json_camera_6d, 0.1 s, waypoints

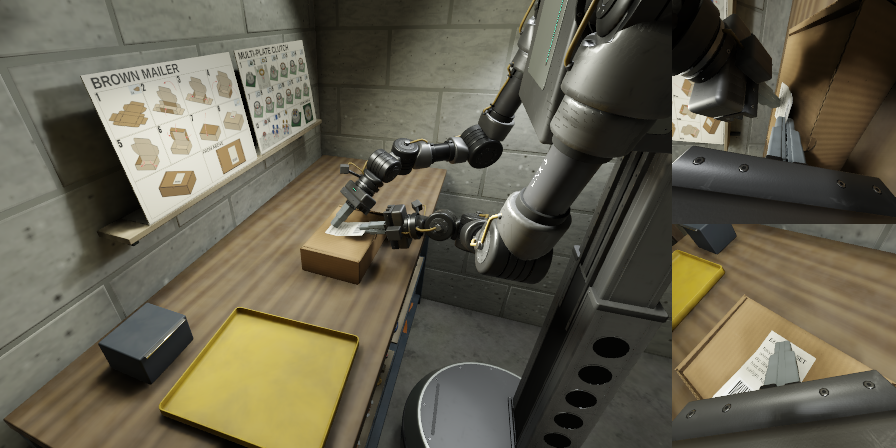R 0 -4 994, -64 76 15, -38 -47 80, 0. L 80 13 960, -88 5 47, 27 87 40, 0. Base. Camera 604, -3 -85 -52
{"right": {"position": [0.000, -0.004, 0.994], "rotation": [-0.672, -0.450, -0.588, -0.378, -0.473, 0.796], "gripper": 0.000}, "left": {"position": [0.080, 0.013, 0.960], "rotation": [0.394, -0.481, 0.783, 0.270, 0.875, 0.402], "gripper": 0.000}, "base": [0.000, 0.000, 0.000]}

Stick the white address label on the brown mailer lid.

{"right": {"position": [0.004, -0.005, 0.992], "rotation": [-0.670, -0.446, -0.593, -0.385, -0.474, 0.792], "gripper": 0.000}, "left": {"position": [0.111, 0.018, 0.939], "rotation": [0.471, -0.467, 0.748, 0.262, 0.884, 0.387], "gripper": 0.012}, "base": [0.000, 0.000, 0.001]}
